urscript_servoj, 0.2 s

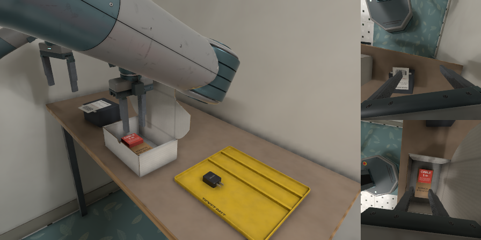R joints 60 24 -78 93 -117 90 -3, 593 -88 117, 1 0 -100, 94 -35 1, 50. L joints 41 26 -24 87 39 -115 22, 650 314 164, 0 0 -100, 0 100 0, 128. Torso joints 844. Base. Camera 33 -536 502, 80 40 -46, 46 -89 4
servoj([1.0531, 0.4215, -1.3570, 1.6290, -2.0498, 1.5743, -0.0560]) # right
rq_move(156) # right
servoj([0.7100, 0.4473, -0.4143, 1.5161, 0.6726, -2.0113, 0.3844]) # left
rq_move(0) # left
set_torso([0.844])
set_base([0.000, 0.000, 0.0000])

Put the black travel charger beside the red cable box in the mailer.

servoj([1.0206, 0.5767, -1.3498, 1.7989, -2.0381, 1.5769, -0.0406]) # right
set_base([0.000, 0.000, 0.0004])
